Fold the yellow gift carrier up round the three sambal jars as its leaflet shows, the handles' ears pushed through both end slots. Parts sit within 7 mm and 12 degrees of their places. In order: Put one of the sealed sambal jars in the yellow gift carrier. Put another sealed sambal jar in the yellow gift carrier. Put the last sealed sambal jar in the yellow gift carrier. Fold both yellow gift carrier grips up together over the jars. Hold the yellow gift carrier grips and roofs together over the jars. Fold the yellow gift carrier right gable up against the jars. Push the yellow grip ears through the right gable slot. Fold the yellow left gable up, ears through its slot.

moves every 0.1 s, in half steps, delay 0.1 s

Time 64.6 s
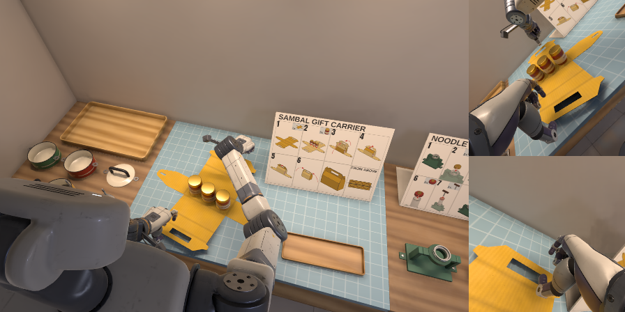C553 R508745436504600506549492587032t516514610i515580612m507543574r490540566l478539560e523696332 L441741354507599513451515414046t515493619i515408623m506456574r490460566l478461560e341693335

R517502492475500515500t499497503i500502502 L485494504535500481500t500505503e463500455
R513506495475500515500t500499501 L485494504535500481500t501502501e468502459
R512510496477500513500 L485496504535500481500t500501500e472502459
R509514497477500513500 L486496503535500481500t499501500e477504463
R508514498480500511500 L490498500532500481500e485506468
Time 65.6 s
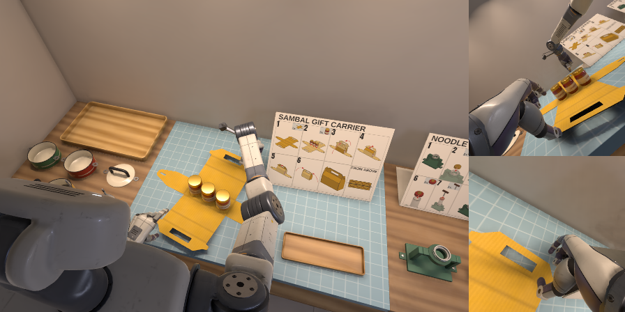C553 R513748432486596476547528584037t515511614i515583615m507543574r490540566l478539560e520687341 L437738356531577556462564433055t515501625i515406625m506456574r490460566l478461560e332694321

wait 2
Lt500501500i501498500m500500505r500500502
Lt500505500i503494500m499495524r499502515l501503506
Lt500509499i505492500m498470544r497485543l501499528
Lt500509499i505493499m495447542r496452552l497473546
Lt500506499i503495499m498451524r498440536l492443537
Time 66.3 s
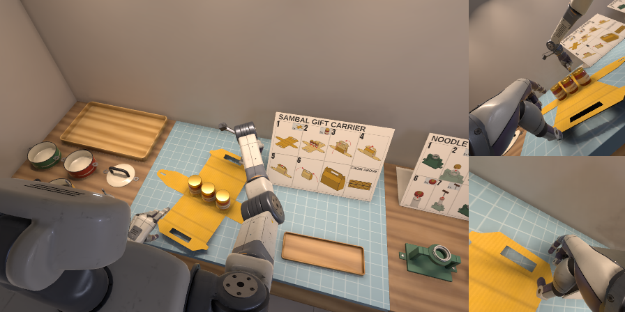C553 R513748432486596476547527584037t515511614i515583615m507543574r490540566l478539560e520687341 L437738356531577556462564433067t515506624i518399625m504449602r490461587l480464571e332694321

Lm502470506r500455511l493443513
Lm502485500r501477499l496463494
Lm501492499r500489498l500488495
R500504500 L500502500l500494497
R498514499 L500512500
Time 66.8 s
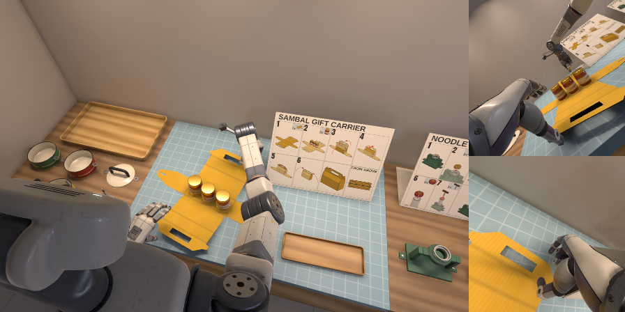C553 R513748432486596476547527584037t515511614i515583615m507543574r490540566l478539560e520687341 L437738356531577556462564433096t515512623i521394624m504394626r487394622l472399604e332694321

R498524496498500499500 L501526503l500497499
R496532492 L504538508
R493532485498502499500 L509540516
R490524479 L512532521
R488512475 L514520526
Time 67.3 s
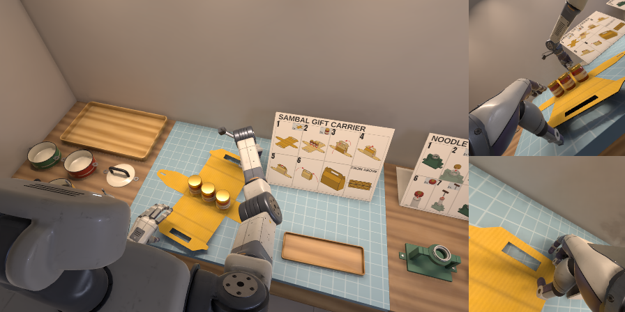C553 R511755430487596475548528583037t515511614i515583615m507543574r490540566l478539560e518690339 L438746358531577556462564433096t515512623i521394624m504394625r487393622l472397603e335697321

R487504477 L515508525
R488500479 L512500521
R492488487 L507486515e504494515
R495474489 L504474508
R497458491502498504500 L504460508
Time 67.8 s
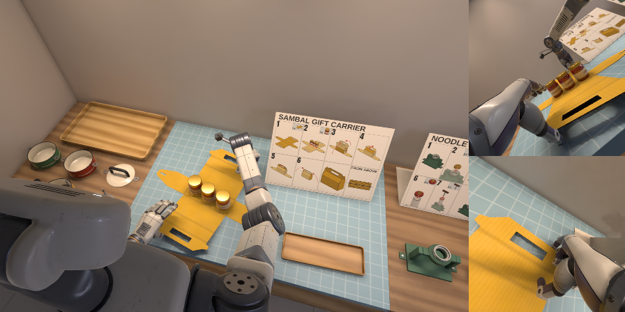C553 R509754425487596476548528583037t515511614i515583615m507543574r490540566l478539560e521694335 L441745363531577556462564433096t515513623i521394624m504394625r487393622l472397603e337697324

R495450487503494507500 L506450512498500499500
R494440481500492510500 L510440521498500496500
R490432476498492513500 L511434530495500494500e496478527
R489430470496492517500 L516434537491500492500e498474535
R485432465492490519500 L520434545490500493500t500499500
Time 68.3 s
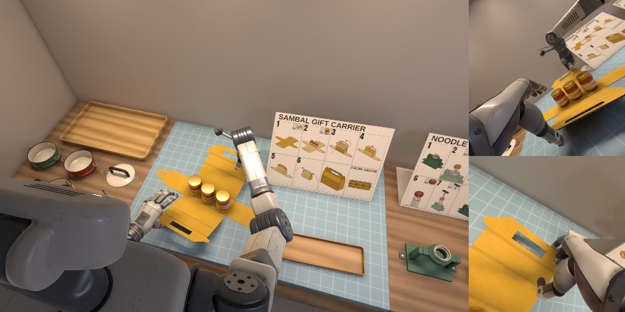C553 R507741422482595476542530586038t515511614i515583615m507543574r490540566l478539560e526695332 L443734367533577554463563432096t515513623i521394624m504394625r487393622l472397603e336694327

R484434460489488519500 L523438552490500493500
R480438455489488519500 L525442556488502492500t499498501
R478444451489488519500e520500489 L527450560488502492500
R476450447489488519500m499501500 L529456561488500492500
R472456442489488519500 L532464566488500492500e526476547
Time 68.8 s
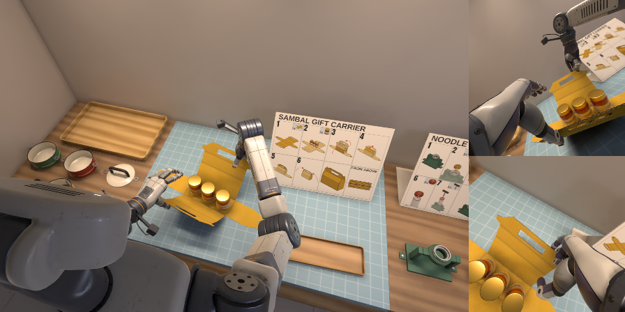C553 R502724409469589466527543586038t515511614i515585615m507543574r490540566l478539560e532696328 L450718381539580545467558426096t515513623i521394624m504394625r487393622l472397603e340687340

R473462437489488519500i500497499 L533470569488500492500e528474548
R469472435493488517500 L533476571491502492500t500498500
R467480431499490516500 L533482571494500491500
R464488429e526520459 L535488573496500492500
R463494433501496506500e541504465 L535494565
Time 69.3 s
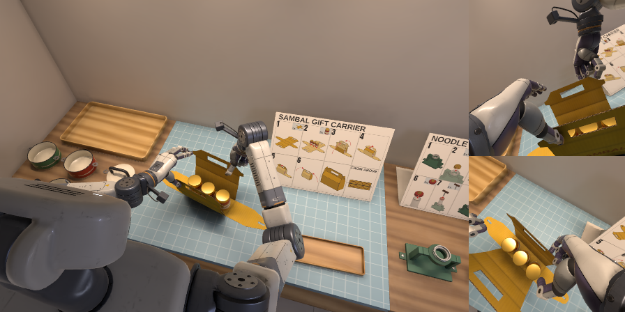C553 R493716393460582459513549586038t515511614i515583614m506544574r490540566l478539560e535701320 L458711399545581538471554421096t515512623i521394624m504394625r487393622l472397603e348683350

R470500445i501499501e538496473 L530498555
R477504460502500501500e522502479 L522504539498500499500t500498500
R486506478509504497500i500499501 L510506524494502498500
R491508489522508493500 L503506514487502498500t500497500
R496510492531510490500 L500506510482504498500
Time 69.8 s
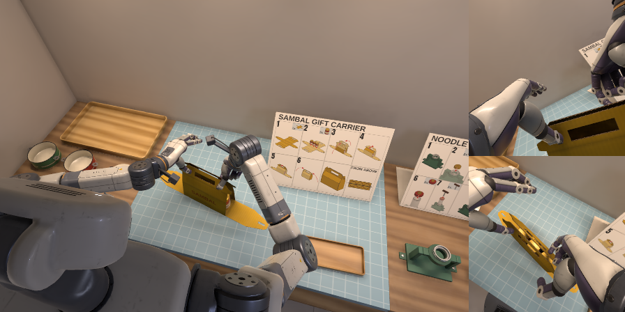C553 R487716383460584464514544589037t515511614i515582615m506544574r490540566l478539560e542703313 L464712409547581535471551419096t515510623i521394624m504394625r487393622l472397603e353681354

R496512492534512489500i500501500 L502508508478504497500
R496512492532510488500 L502508508480506498500
R496510495528510490500 L501508506482506498500t500499501
R497508498518506495500m501500500 L499504504t501499501
hold
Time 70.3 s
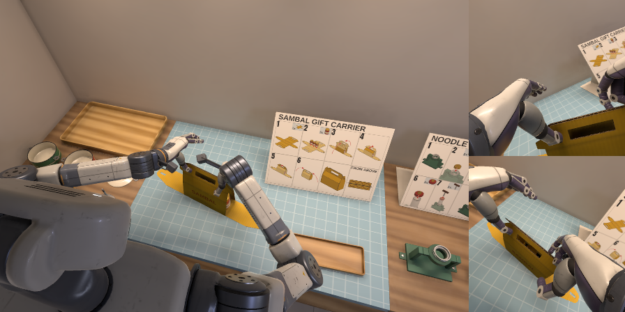C553 R487719382466594491525518595038t515511614i515583615m506544574r490540566l478539560e543707303 L465714410550585519468538413096t515509623i521394624m504394625r487393622l472397603e353676357

Lt501499500
Rm500499501
hold
R500502500
hold
hold
Lt500499500
hold
Rm500501501
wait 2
Lt499499501
Rm499500501
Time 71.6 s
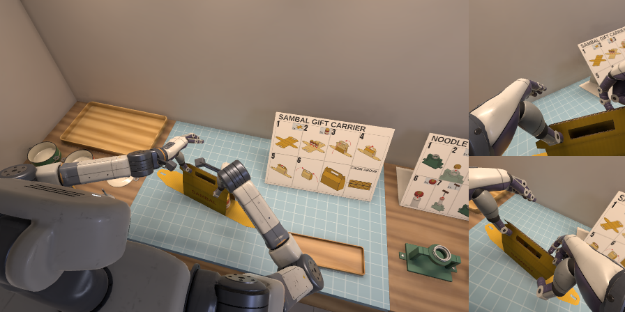C553 R487719382466594493525516595038t515511614i515583615m506543574r490540566l478539560e544707303 L464714410550585519468538413096t516509623i521394624m504394625r487393622l472397603e353676357

hold
hold
hold
Lt500499500
hold
hold
Rm501501501
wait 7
Rm499500501
hold
hold
hold
hold
Lt500499500
Rm501500501
hold
hold
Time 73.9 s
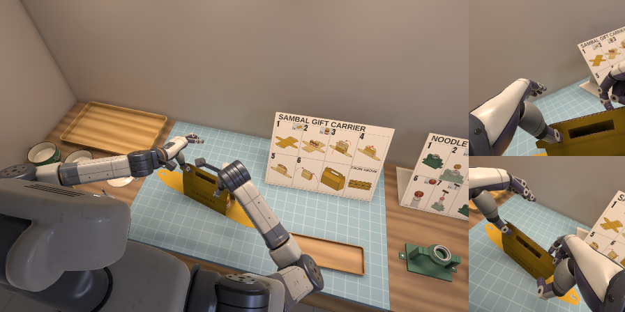C553 R487719382466594493525516595038t515511614i515583615m507544574r490540566l478539560e544707303 L464714410550585519468538413096t516509623i521394624m504394625r487393622l472397603e353676357

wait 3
Rm499499501
hold
hold
R492502502
R483502503m500501500
R483506503
R492510502 L500502500497500501500
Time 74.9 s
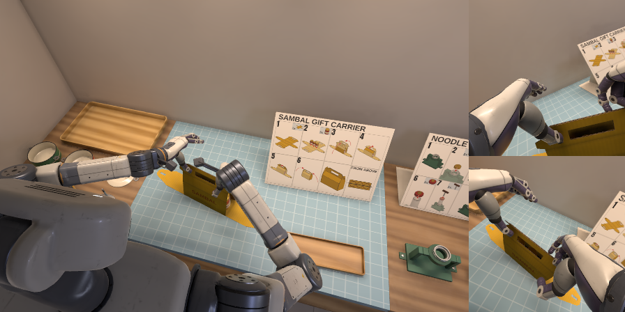C553 R485719382466594493525516595037t515511614i515583615m506543574r490540566l478539560e543707304 L464713410550585519468538413096t515510623i521394624m504394625r487393622l472397603e353676357

R497514501503500499500 L496508495490504500500
R497516501507502497500 L494514488484506501500t500492503i500505501m500506500r500506500l500505503
R497520501511504495500m501501503 L489524480481508504500t500494502i500512501m500512500r500512500l500510505e490472508
R497524501513506495500 L491530474480510508500t500497501i500514501m500512500r500512500l500510505e493470510
R499526502515506496500m500501505 L491530477480510511500t499502499i500512500m500512500r500512500l500511503e498466513
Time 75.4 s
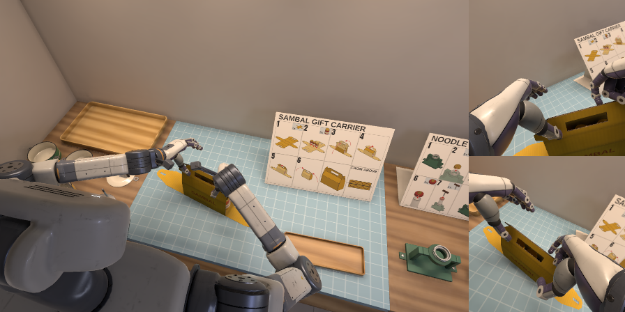C553 R485720383469595502528507596037t515511614i515583615m507543571r490540566l478539560e542708301 L463718406548588505463526411083t516503625i521406625m504405625r487405622l472406608e351671358

R499528502515506496500 L495528482480510511500t499502499i500505500m500507500r500506500l500503501
R501528503514506497500 L498524489480510511500t500490501i500503500m500501500r500504500l500501500
R499524502511504498500m500501506 L500520490483510510500t500495500i500504500m500504500r500504500l500502500
R499516502507502497500m500501505 L502514494484508509500t500489500m500505500r500504500
L499510497487506508500t500494500i500501500m500501500
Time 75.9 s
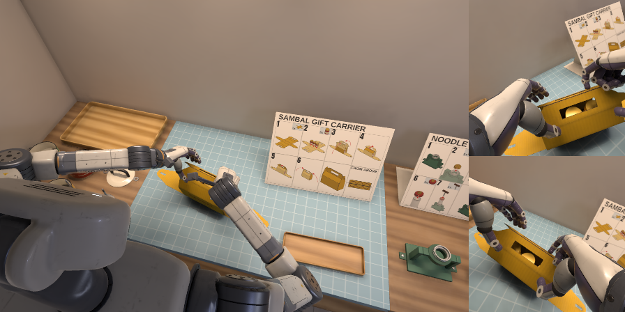C553 R485724384473595514532495595038t515511614i515584615m507543575r490540566l478539560e542711296 L462723401540591488454508412068t515497625i521415625m504414625r487414622l472413609e353664362

Lt501486500i500509500m500504500
R499506502499500502500i500499499 Lt500498500i500501500m500501500
Rm499501502 Lt500498500i500502500m500503500
Lt499503499i500496500m500500499
Rm499500501 Lm500499500
R500504500 L502502501t500491500i500511500m500512500r500512500l500513500
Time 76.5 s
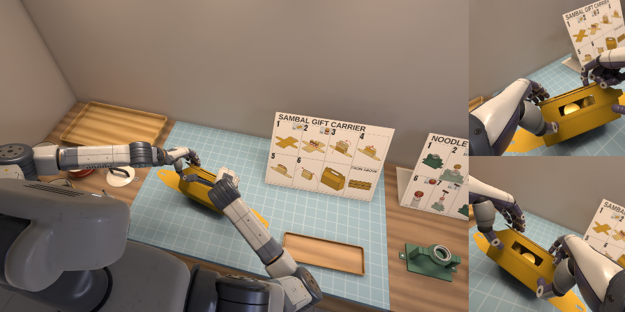C553 R485724384473595514532495595038t515511614i515583614m506544576r490540566l478539560e542711296 L461724401538591485452505412057t515489625i521418626m504416625r487415622l472414609e354662363

R500498500 L502504501t500488500i500512500m500512500
R500492500m501500500 Lt500498500i500503500m500504500r500501500l500504500
R502486501 L501504498t500496499i500497499m500497499r500501500l500498500
R504482498 Lr500502500
R508476496 Lt500492499i500504499m500503500r500501500l501503500
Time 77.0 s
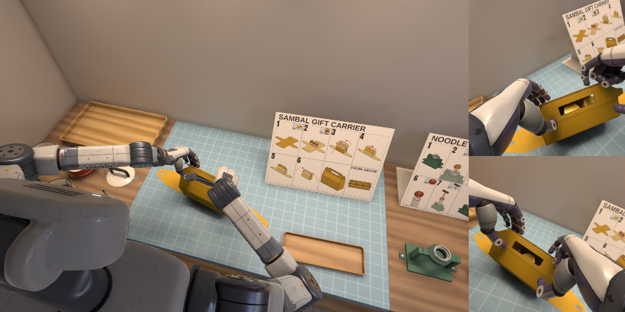C553 R485722384473595514532495595038t515511614i515583614m506544575r490540566l478539560e542710297 L462724401538591485452505412044t515482624i521423625m504422625r487421622l472422609e354662363

R521476490m500500499 Lr500501500l501505500
R538484480499502497500 Lr500501500
R552494470498502496500 Lt500495499i500503500m500503499l500503500
R560500466496504495500 Lt500494499i500503500m500503499r500502499l499500500
R565508465494506491500t500502498i500499500 Lt501493499i500504500m500503500
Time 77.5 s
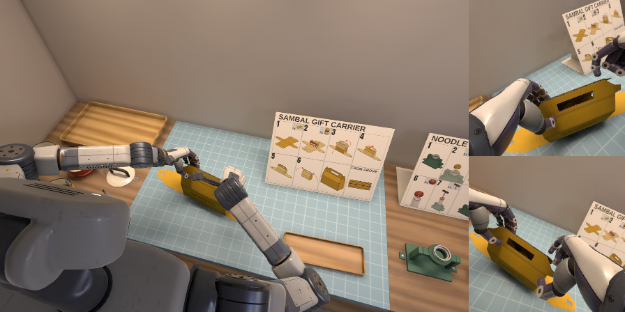C553 R492718380474596514533495594038t515511614i515583614m506544575r490540566l478539560e547708293 L462724401538591485452505412035t515476623i521428625m504425625r487423622l473427609e354662363

R568524462492510487500t500508499i501492499m500500498r500500499l501500499 Lt501492499i500504500m500504500r500502500l500501500
R565540462489512485500t500502497i501496494m500500499r501500500l501500500e536482459 L500502500t501492499i500505500m500504500
R564552464488514482500t500503500i500497500e530484460 Lt500491498i500506499m500505499
R561562467488514482500t501511497i501490498m500500498r500500498l500500498e523486460 L500504500t500490498i500507499m500505499r500502500
R559568470490512483500t500501500i500499499m500500501r499500500l499500500e519488458 Lt501490497i500507498m500505499l500501500
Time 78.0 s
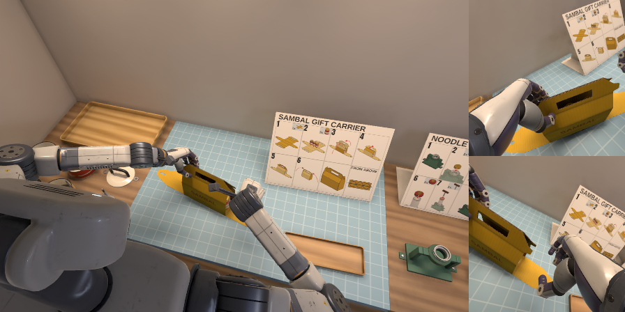C553 R510727369487599507541499591030t515516612i516577612m506544573r491540566l479539559e557703280 L462724401538591485452505412023t515470623i521433625m504430624r487426622l472428609e354662363

R556570475492510487500t500508498i501492495m500500499r499500498l500500499 L500506500t501489497i500507498m500505499r500502500
R553572483494508488500t501495497i500506497m500500502r500500502l500500501 L500508500t501489497i499507498r500502500
R547572488494506491500t501495496 L500508500t500489497i499507499m500504500r500503500l500501500
R542572492496506492500 L499508502t500489497i499508499m500504500
R534564497496504495500t500498499 L499510502t500489496i500509498m500504499r500503499l500501500
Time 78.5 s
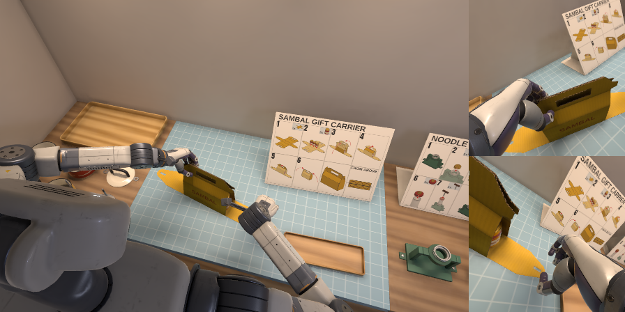C553 R523742364497600502548500588026t516518608i516576608m506543574r490540566l478539559e560701273 L462725401538591485452505412013t516464622i521437624m504435624r487429622l472429609e354663363

R524548500498502496500 L499510502t501487496i500510497m500505499r500503499l500502500
R513530502 L502510501t500487496
R504514501 L501510503t500487495i500509497m500504499
Lt500487495i500510497m500504499r500501500l500502500
Lt500487495i499510497
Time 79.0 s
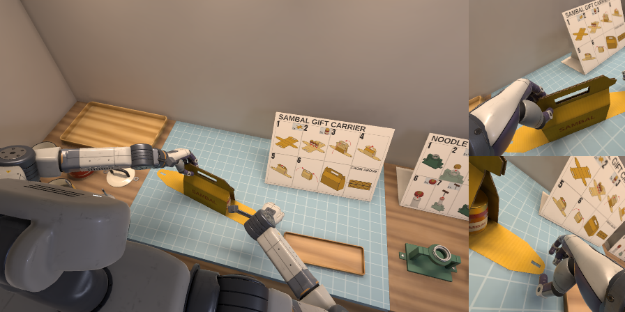C553 R528753363500600500549500587029t516516607i516578608m506544574r490540566l478539559e559702270 L462726401538591485452505412002t516458621i521442623m504440623r487433621l472431609e355664363

L500506500t500487495i499510497m500503500r500502500l500502500
Lt500486494i499511496m500503499l500502500
Lt500485494i500512496m500504499r500502500
R502504501 Lt501484493i500513495m500505499r500502500l501502500
R502516501498502499500 Lt501482492i499514494m500506498l501502500
R500528500 Lt501481491i498515494m500507498r500502500l500502500
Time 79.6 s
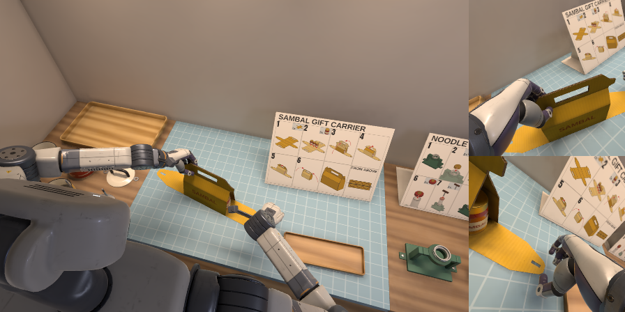C553 R528753363500600500549500587029t516516607i516578608m506544574r490540566l478539559e559702270 L462726401538591485453505412000t516457621i522443624m504442624r487436621l473435609e355664363

R499532502500500500500 Lt501480490i499516493r500502500l500502500
R500532500 Lt501479489i500517493m501508497r500502500
R500528500 Lt502477489r500502500l500502499
R500522500
Re502498504 L500506500t501476488i498518492m500508497r500503500
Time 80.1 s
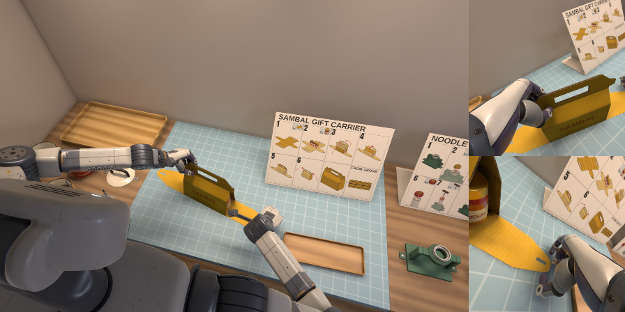C553 R528761363500600500550500587029t516516607i516578608m506544574r490540566l478539559e557704269 L462726401538591485453505412000t516457621i522444624m505443624r487439621l473438609e355664363

hold
R502504501 Li500520491m500510496r500503499
Rt500505499i500494500
Rt501512499i501488500
Rt501512500i501488500
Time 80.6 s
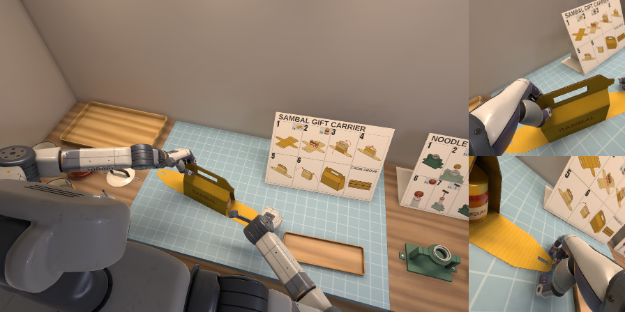C553 R528761363500600500550500587025t516519606i516574607m506544574r490540566l478539559e557704270 L462726401538591485452505412000t515456621i516444624m504443624r487442620l473438608e355664363

Rt501507500i501489500
Rt500499499i500499499m500500499r500500499
Rt500501497i501497497m500500497r500500497l501500498
hold
Rt500505499i501495499m500500497r500500497l501501497 Lt502476488i503520491r500501500
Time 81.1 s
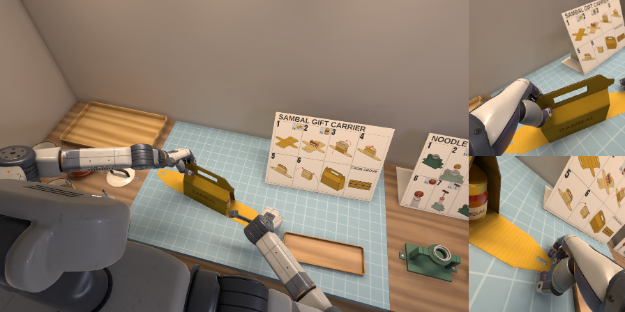C553 R529762363500600500550500587020t517521607i517570607m506544573r490540565l479539559e557704270 L462726401538591485452505412000t515457621i516444624m504443624r487442620l473438608e355664363

Rm500500497r500500497
Rt500504499m500500497r500500497l501500498
Ri501494499m500500497r500500497l500500498 Lt500476488i496518492
Rm500500497r500500497l500500498
R499496502 L501510498500500500500
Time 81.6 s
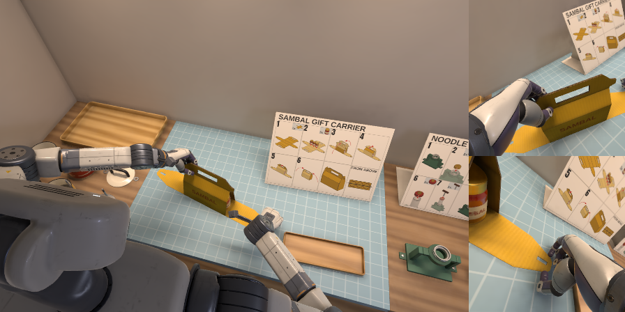C553 R528762363500600500550500587020t517522607i517570608m506544568r490540560l479540554e557704270 L462726401538591485452505412000t516457622i519444624m504443624r487442620l473438608e355664363

R498482503m500500497r500501497l500501498 L497514501504500498500i503521490
R495462504 L496516499505500496500
R491444506 L495520497508500496500
R485436511i501495498m500501498r499501499l500501499 L495522497508500496500
R480432515 L495526497508500496500i500520490
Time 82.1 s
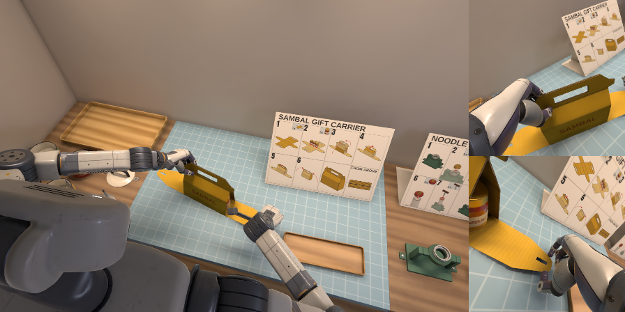C553 R528755363500600500550500587020t516522607i517570608m506544564r490541557l479541552e559703270 L462726401541591489452511413000t515457622i520444625m504444624r487442620l473438608e353666362

R473434518503500507500t501503499m500500501r500501500 L497528498508500496500
R469438520509500518500r500501501l500499501 L496530495508500496500t504473485i500517492m501507496r501502500
R465444522515500527500 L496534495508500496500
R463450526517500531500e503498495 L497534493508500496500
R460456526519500532500t501504499m500501499r500501499l501501499e499500497 L499536494507500497500
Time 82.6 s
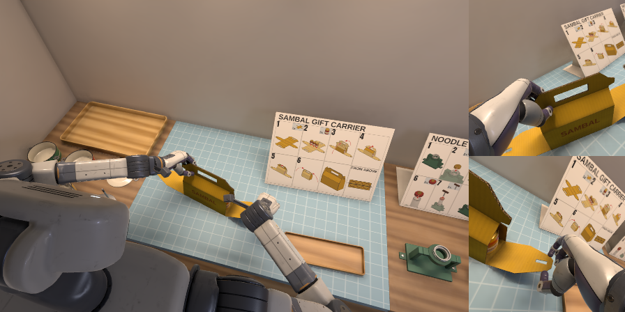C553 R520737368488599507550500587019t516522607i517570607m506544565r490542558l478541552e559702274 L461727401546589498453523415000t518455621i523442625m505442624r488441621l473438608e350674356

R460464526517500531500 L499538494507498497500
R461474524515500527500t500505498i500494499m500501498l500501499
R464482524511500522500r500500499 L499534494
R469490525507500515500t500503499 L501532496496500502500
R473498522t500502500i500497500
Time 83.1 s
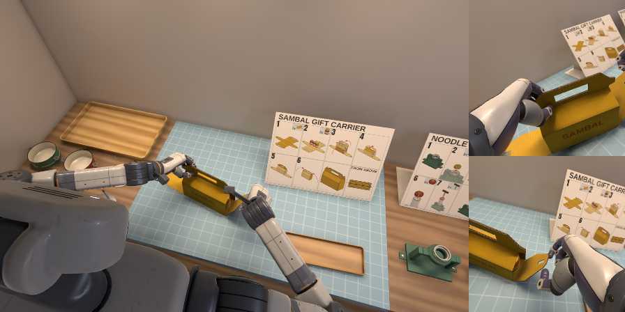C553 R510730373466592519550500587013t517527605i518565606m506545563r490543556l478542551e557704273 L461728401549587504454529416000t518454621i524442625m505441624r488440621l473438608e349678354

R479502517502500501500t500502500i500497499
Rt500503500i500496500
Rt501503500
Rt501503500i501497500
Rt501503499i501497499 L502502504500500500500
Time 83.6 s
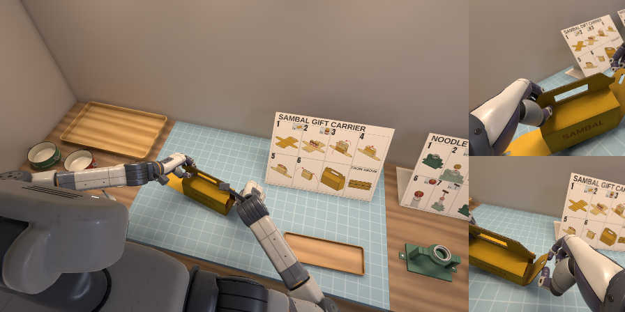C553 R505729376464591521550500587006t517531605i518560606m506545563r490543556l478542551e553707276 L461728401549587504454530416000t518454621i524442625m505441624r488440621l473438608e349678354

Rt500503499
R501502503t500503500
hold
Rt500502500
Rt500498501i499504502m500498512r500497510l501497508 L500512500
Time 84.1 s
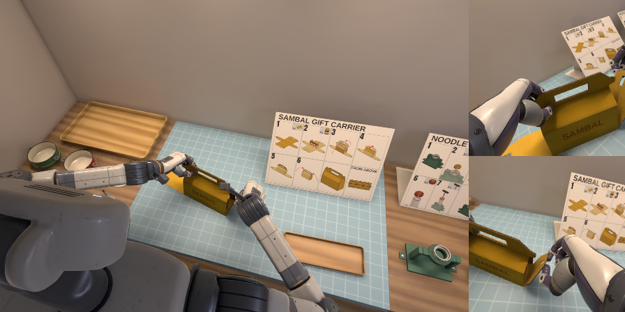C553 R505729376464591521550500587001t518535605i519557606m506545563r490543556l478542551e553707276 L461727401549587505454531416000t518454621i524442625m505442624r488441621l473438608e349678354

L501514498
L499518497500500500500
Rt500499501 L499522497
L498526496500500500500
R501502503 L498530496500500500500
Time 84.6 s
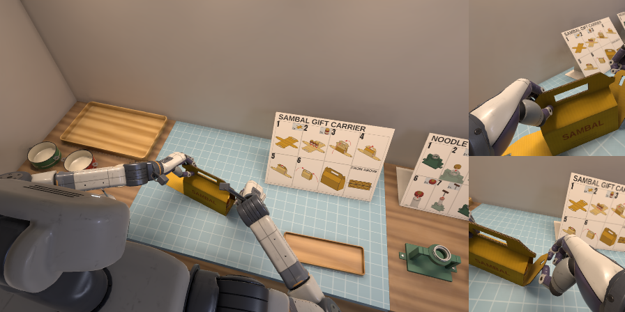C553 R505729376464591521550500587004t518533606i518561608m506543574r490540566l479539559e553707276 L461728401550586506455532417000t518454621i524442625m505442624r488441621l473438608e348679353

L498532496500500500500
L498534496500500500500
L498536496
L498540496499498502500
L498540496499498502500
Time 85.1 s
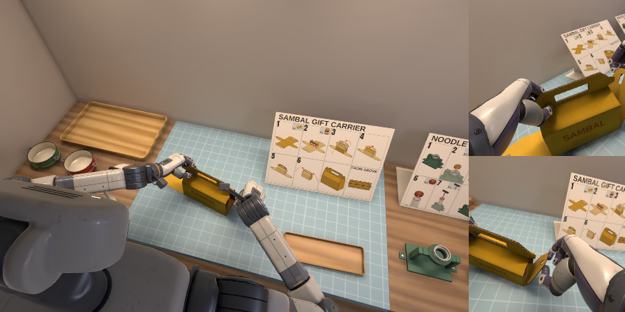C553 R505729376464591521550500587004t518533606i518561608m506543574r490540566l479539559e553707276 L461729401551585509455535418000t519454621i524441625m505441624r488439622l473438608e348682350

hold
L499532497
hold
hold
hold
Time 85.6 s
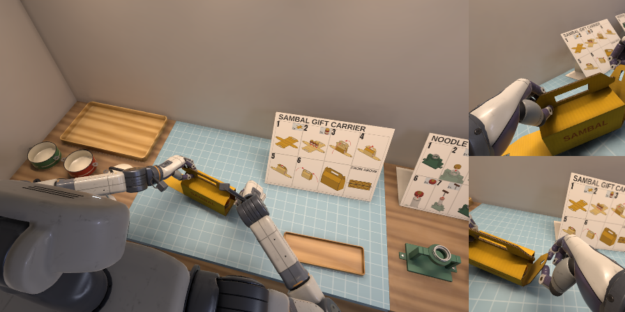C553 R505729376464591521550500587004t518533606i518561608m506543574r490540566l479539559e553707276 L461730401551585510455537419000t519454621i524442625m505440625r488438622l473438608e348684349

L499524497491500503500
L500520500487500505500
L500516500485500507500m499511496r500505498
L500516500487500505500
L498516499488498504500
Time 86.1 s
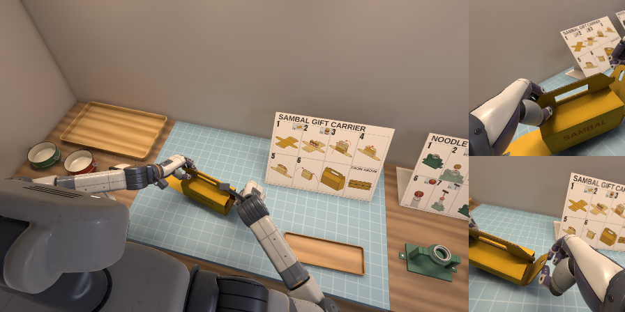C553 R505729376464591521550500587004t518533606i518561608m506543574r490540566l479539559e553707276 L461730401549587507454533417000t518455621i524442625m505440624r488438621l473438608e349681351

hold
Li496518492r500503499
L498520499496500502500
hold
hold
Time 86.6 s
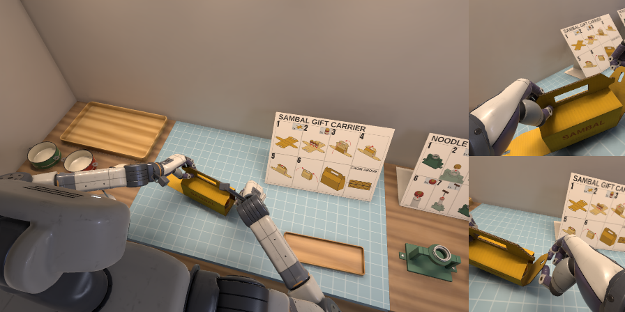C553 R505729376464591521550500587004t518533607i518561608m506543574r490540566l479539559e553707276 L461729400549587505454530416000t517455621i520442625m504440624r488438621l473438608e349679353

R495500507 L497518501
R488496511 L497516501
R481494514 L497514501497498501500
R477494516502500501500
R479498512
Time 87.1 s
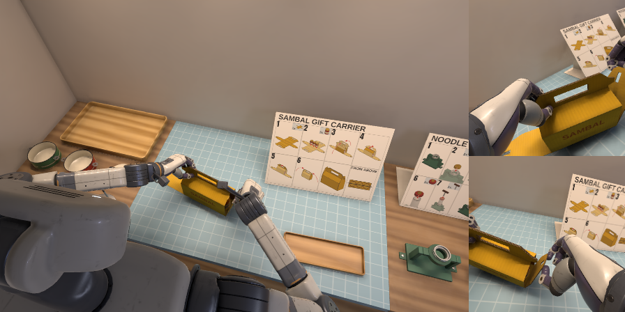C553 R503728378464591521550500587004t518533607i518561608m506543574r490540566l479539559e552708278 L461729400548587505454530417000t517455621i519442625m504440624r488439621l473438608e349679353

R482498512
R485498511
R485500511
R486502510
R486500510 L497516501
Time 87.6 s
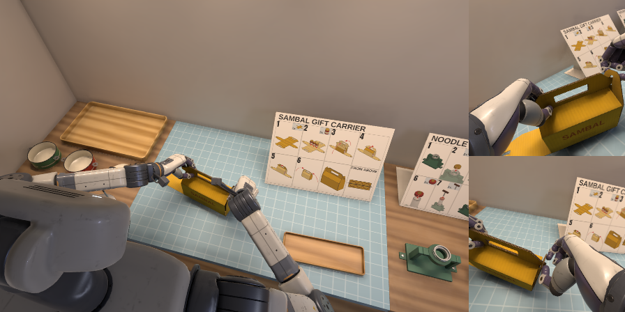C553 R498728380463591522550499587004t518533607i518561608m506543574r490540566l479539559e547711282 L461729400549587505454530416000t517455621i519442625m504440625r488439621l473438608e349679353

R492500509
hold
hold
Lt502476487
R499502502 L497514501t501488494i501509497m500505498r500501500
R502502501 L497512501t500501500i500499500m500499500r500499500
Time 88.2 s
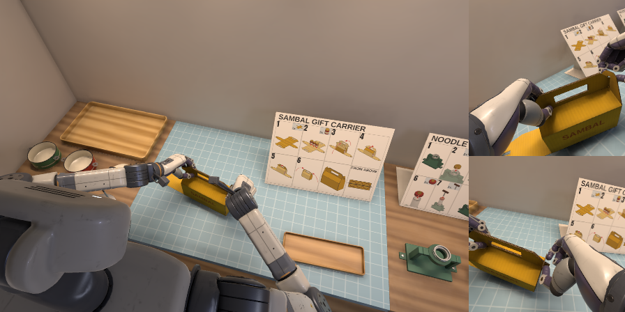C553 R498727381464591522550499587004t517533606i518561608m506543574r490540566l479539559e547711283 L461729400549587505454530416000t517455621i519442625m504440625r488439621l473438608e349679353

R502502501t502499500 L497508501t500502500i499498500m500498500r500497500l500497500
L497504501t500504500i499496499m500496500r500495500l500495500
L499498502t499516502i500489500m500489500r500491500l500489501
R500500500 L499492502t498535503i501480500m500475500r500478500l499478501
L501480503495500507500t498536502i501475500m500480501r500480501l499477500
